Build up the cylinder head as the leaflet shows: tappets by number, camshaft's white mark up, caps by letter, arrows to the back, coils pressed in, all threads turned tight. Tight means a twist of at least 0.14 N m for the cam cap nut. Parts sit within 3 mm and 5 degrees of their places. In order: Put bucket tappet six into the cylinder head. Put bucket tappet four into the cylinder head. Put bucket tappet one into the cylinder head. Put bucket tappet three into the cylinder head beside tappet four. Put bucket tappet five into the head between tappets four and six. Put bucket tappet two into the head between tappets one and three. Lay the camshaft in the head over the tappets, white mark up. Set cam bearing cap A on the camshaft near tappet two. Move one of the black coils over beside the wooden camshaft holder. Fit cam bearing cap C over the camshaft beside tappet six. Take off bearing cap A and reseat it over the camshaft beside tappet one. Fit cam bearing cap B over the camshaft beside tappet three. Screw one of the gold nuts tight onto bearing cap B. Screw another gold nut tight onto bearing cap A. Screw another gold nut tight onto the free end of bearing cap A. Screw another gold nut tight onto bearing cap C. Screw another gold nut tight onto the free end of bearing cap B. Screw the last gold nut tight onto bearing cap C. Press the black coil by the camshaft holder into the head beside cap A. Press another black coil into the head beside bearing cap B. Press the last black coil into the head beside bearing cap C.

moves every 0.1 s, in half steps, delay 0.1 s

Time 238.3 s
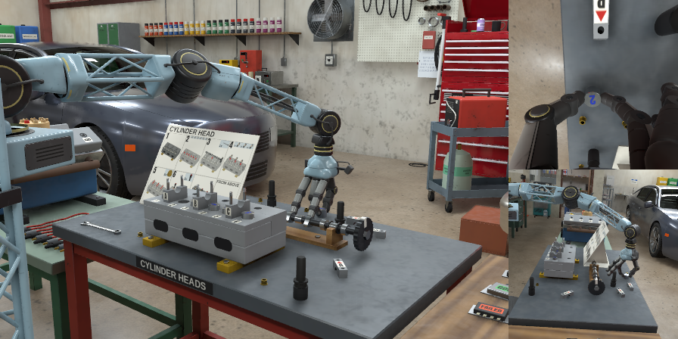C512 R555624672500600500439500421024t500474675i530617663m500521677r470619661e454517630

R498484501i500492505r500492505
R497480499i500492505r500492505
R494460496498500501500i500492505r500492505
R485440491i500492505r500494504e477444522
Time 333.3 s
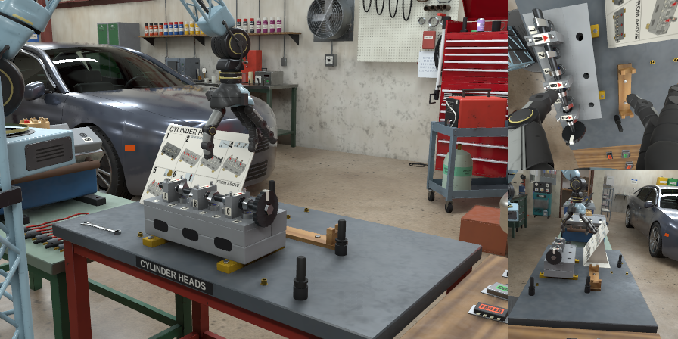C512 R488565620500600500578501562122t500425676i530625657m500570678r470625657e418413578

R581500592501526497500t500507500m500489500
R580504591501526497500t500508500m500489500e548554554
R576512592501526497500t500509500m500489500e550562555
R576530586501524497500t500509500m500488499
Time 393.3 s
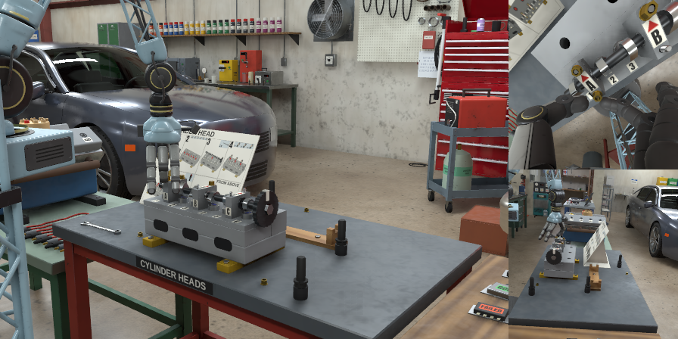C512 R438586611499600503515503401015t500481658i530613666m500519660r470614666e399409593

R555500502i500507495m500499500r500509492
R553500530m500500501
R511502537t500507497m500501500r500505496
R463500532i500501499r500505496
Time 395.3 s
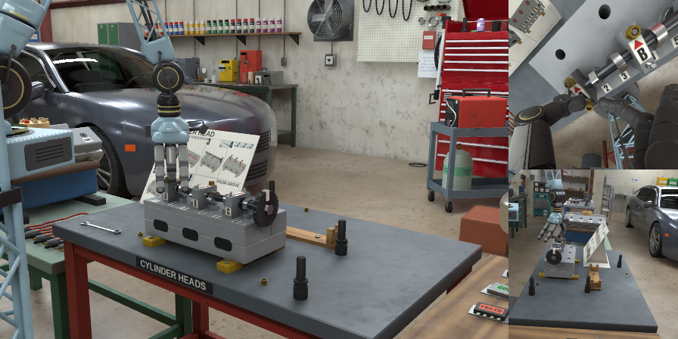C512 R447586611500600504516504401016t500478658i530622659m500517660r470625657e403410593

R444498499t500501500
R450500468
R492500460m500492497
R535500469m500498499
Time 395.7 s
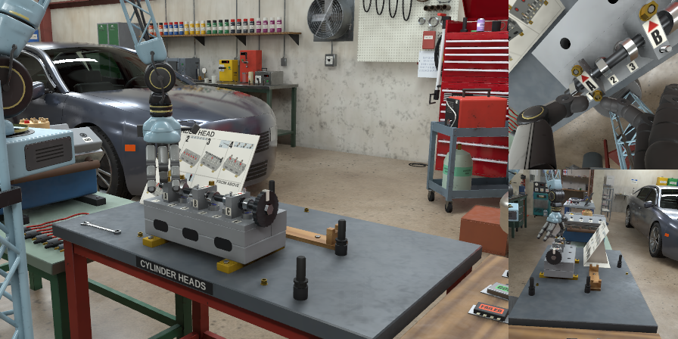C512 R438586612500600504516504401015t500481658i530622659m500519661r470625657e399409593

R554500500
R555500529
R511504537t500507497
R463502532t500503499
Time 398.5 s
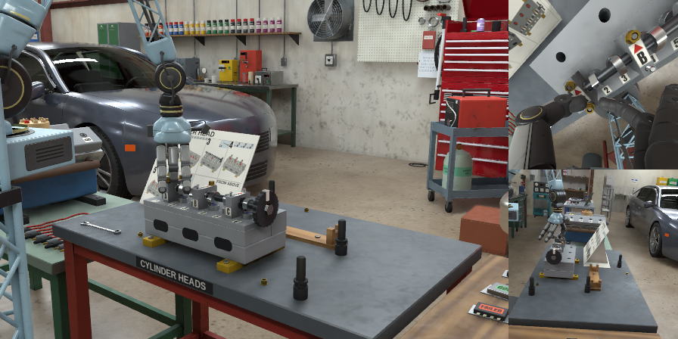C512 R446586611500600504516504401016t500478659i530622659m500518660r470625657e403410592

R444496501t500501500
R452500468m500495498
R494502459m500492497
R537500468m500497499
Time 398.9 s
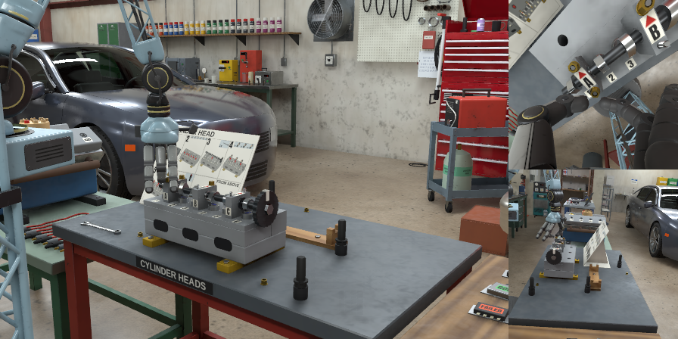C512 R438586610500600504515504401015t500481658i530622659m500519660r470625657e400409592

R553500502m500499500
R558500532499502498500
R534502542t500505498
R470502532
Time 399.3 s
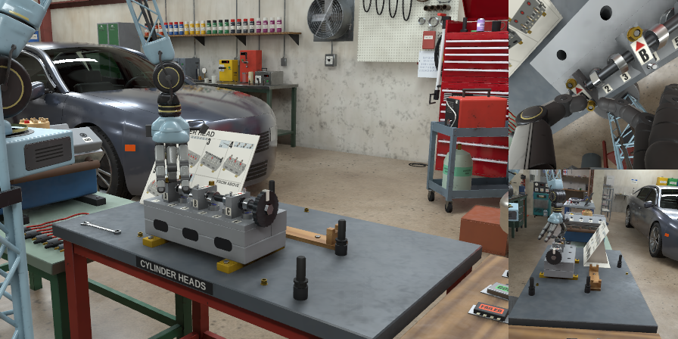C512 R447586612499600503516504401015t500479659i530622659m500517660r470625657e403410593

R442496500t500501499
R443500467
R486502460m500493497
R535500469m500498499e527502476
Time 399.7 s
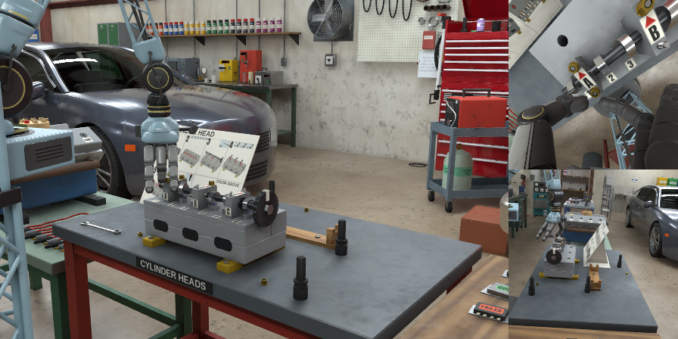C512 R438586610500600503516503401014t500481658i530622659m500518660r470625657e399409593

R554500500
R560500530
R538502545
R472506533
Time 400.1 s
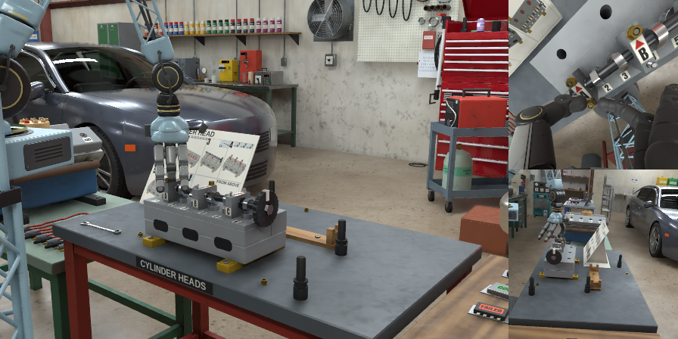C512 R447586612500600503516503401015t500479658i530622659m500517660r470625657e403410592

R442498502t500501500
R447498470
R495500461m500493497
R536500466m500498499
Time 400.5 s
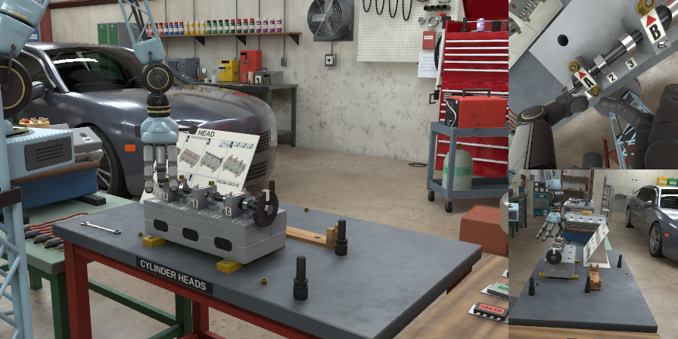C512 R438586610500600503515503401015t500480658i530622659m500518660r470625657e400409593

R552500501
R555500529
R512504536t500507497
R463502532t500503499m500500501
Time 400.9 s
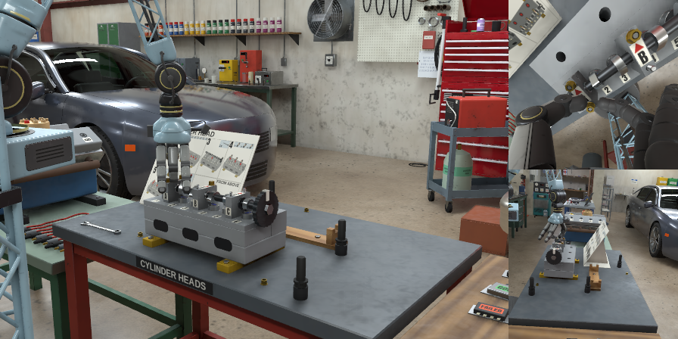C512 R447586612499600503515504401015t500479659i530622659m500517660r470625657e403410593

R444498501t500501500
R446500468m500495499
R492500460m500492497
R534500467m500498499
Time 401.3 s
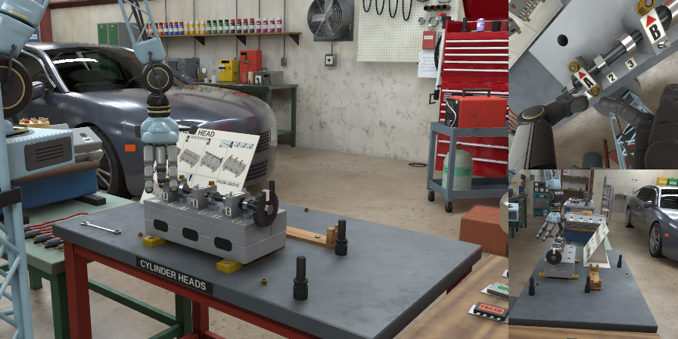C512 R438586610500600503515503401014t500481658i530622659m500518661r470625657e399409593

R545500499
R544500530
R520504539t500506497
R479502534
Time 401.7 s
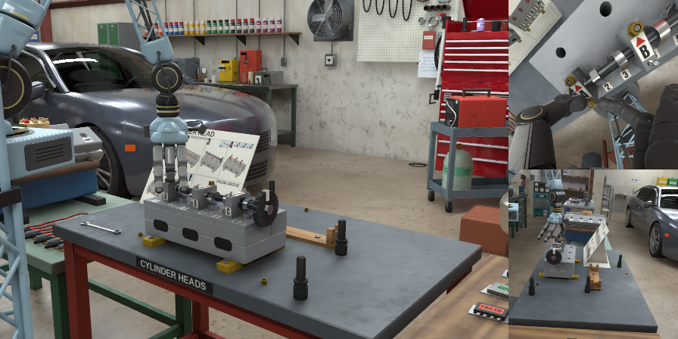C512 R445586612499600503516504401015t500479659i530622659m500517660r470625657e402410592

R460498503t500501499
R460500475
R478502479m500492497
R494500490m500497499
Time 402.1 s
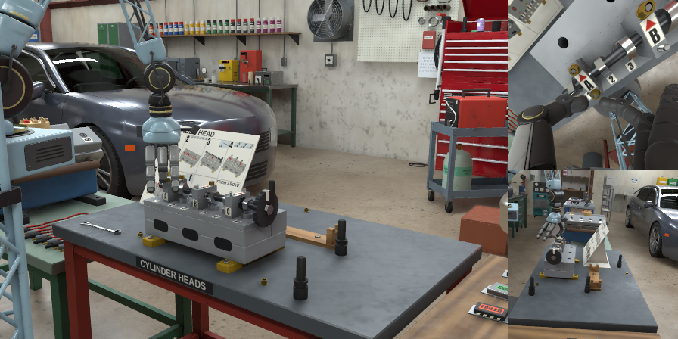C512 R439586611500600503515503401015t500481658i530622659m500519661r470625657e400409593

Rm500500499
R502500499m500501500
R502500499
hold
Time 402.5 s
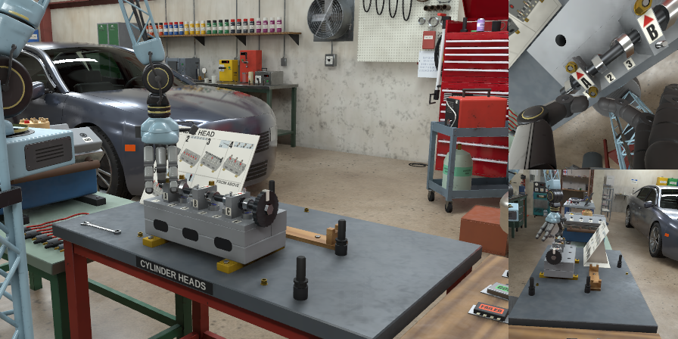C512 R439586610500600503515503401013t500481658i530622659m500517660r470625657e400409593

R501500497
R517500484
R533500476
R536500498
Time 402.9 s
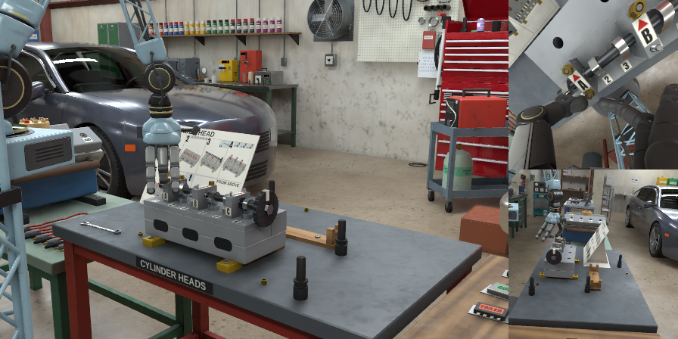C512 R440586609499600503516503401017t500477659i530622659m500518660r470625657e401409592

R534500525e512510513
R506504536t500508497
R473502535t500504499
R456498503t500501500
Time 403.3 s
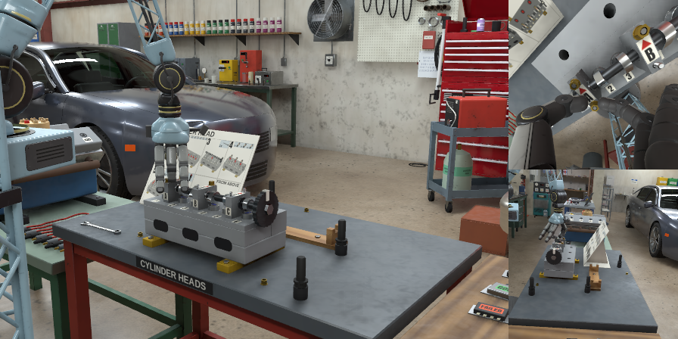C512 R444587614499600503515503401016t500480657i530622659m500520661r470625657e403410594

R456500470m500493498
R492502460m500491497
R534500467m500497499
R546500501
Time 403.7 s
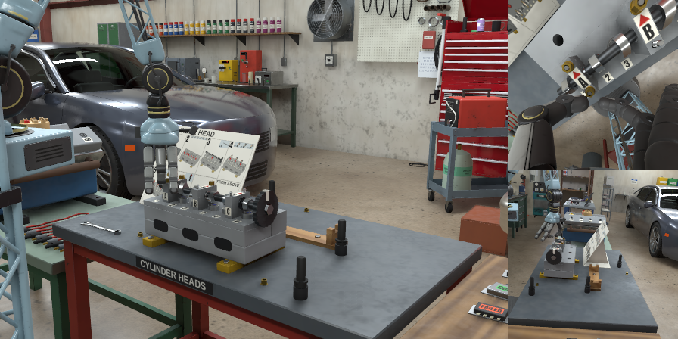C512 R439586608499600503516503401014t500480658i530622659m500517660r470625657e401409591

R547500531m500501500
R534500547
R516498545
R466502501
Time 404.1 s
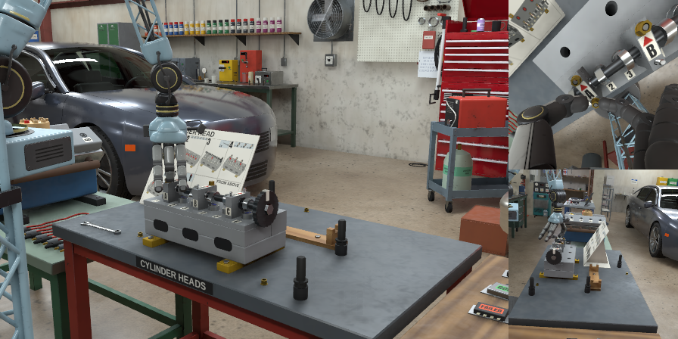C512 R444586614499600503516503401017t500481658i530622659m500521661r470625657e402410593

R454500471m500494499
R493500462m500492498
R535500469m500497499
R546500501
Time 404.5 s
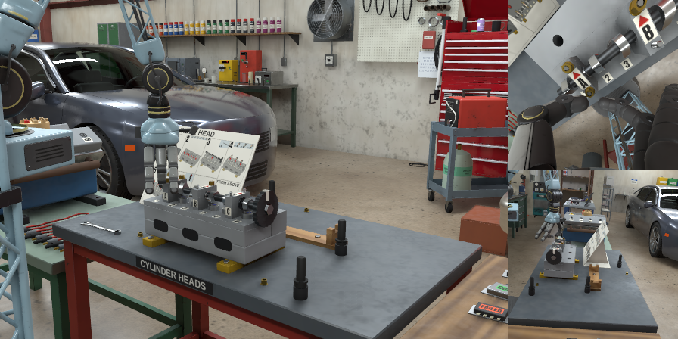C512 R439586608499600503516504401015t500479658i530622659m500517660r470625657e401409592

R545502531m500501500
R531502544
R490504534t500503499
R462498502t500501499
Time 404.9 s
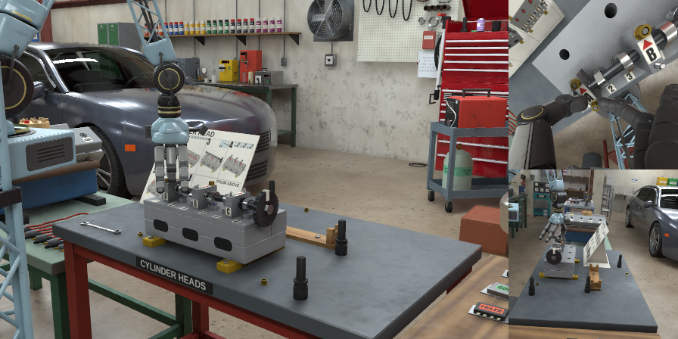C512 R445587613499600503516503401014t500479658i530622659m500517660r470625657e402410594

R455500475m500495499
R469502476m500492497
R492500490m500496499
Rt500500501m500499500
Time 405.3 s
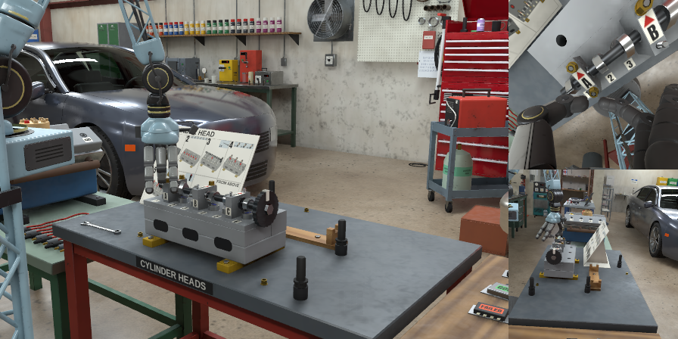C512 R438586611500600504515504401013t500481657i530622659m500517660r470625657e400409593

Rm500501500
R502498499
hold
hold
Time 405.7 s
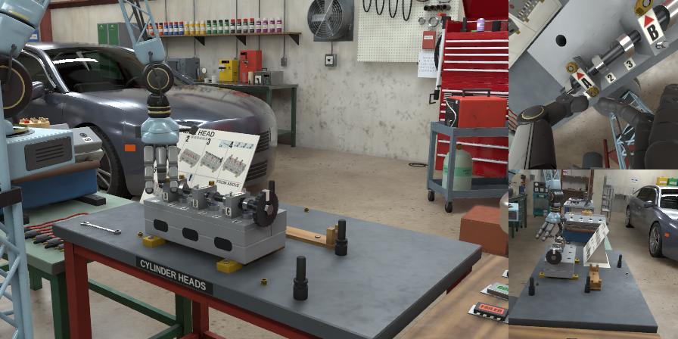C512 R439586611500600503515503401013t500481658i530622659m500517660r470625657e400409593

hold
R513502499507500501500
R524502501512500502500
R523502497510500503500e529502471
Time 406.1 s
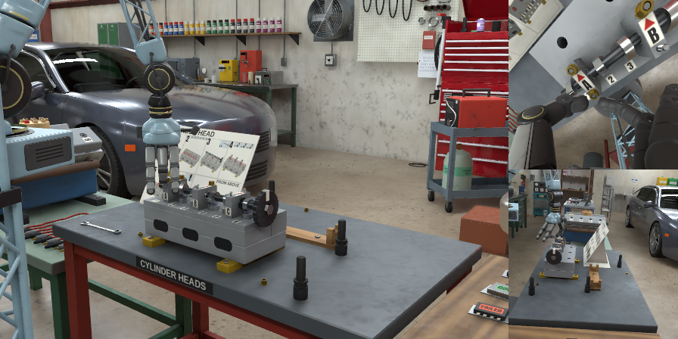C512 R440587611499600506515506401014t500481658i530622659m500518660r470625657e402409591

R509502501e513502490
R501502502502500499500e506502498
hold
hold
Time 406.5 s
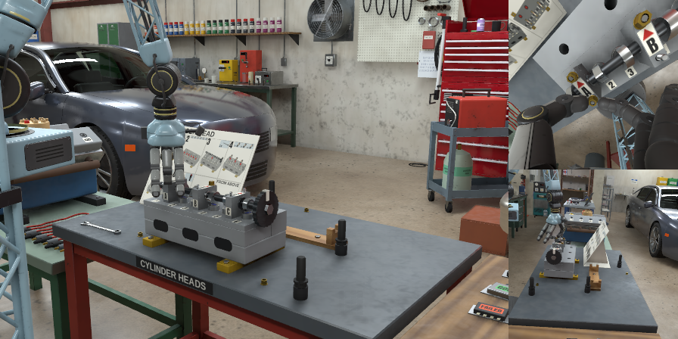C512 R442587611498600510515510402014t500480658i530622659m500518660r470625657e406409588

hold
R499502498i500503497m500499500
R499502498500502500500m500495500
R497502499500510500500
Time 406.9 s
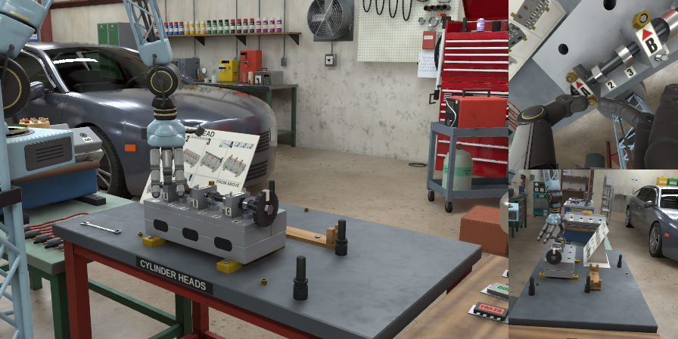C512 R442587611499600510515510402014t500480658i530622660m500517660r470625657e406409587

R497504499500520500500i500503497m500495500
R499504498500526500500m500496501
R500504500500526500500t500501499m500500501
R498502501500518500500t500511494i500502498m500487493r500497503
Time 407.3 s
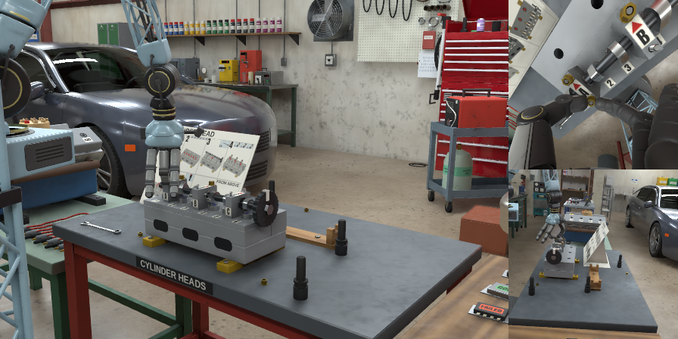C512 R442587611500600510500510400009t500479658i530621661m500512659r470625657e405409588

Rt500520488i500499501m500475482r500493506
Rt500525483i500495504m500466472r500493506
R500502500t500524484i500493505r500492506
R500502500500502500500t500524484i500492506m500465471r500492506
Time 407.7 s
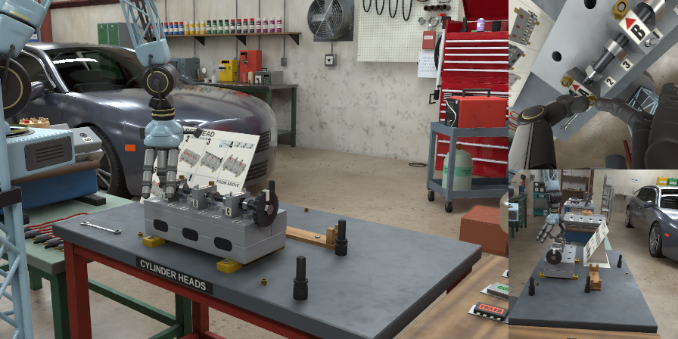C512 R442587611501600509495509401007t500482657i530617664m500512659r470618662e404409589

R500502500500512500500t500524485i500492505r500492506
R500502500501524502500i500492505m500464471r500492505
R500502500503530501500r500492505
R499504498502532499500i500493504m500464470r500493504
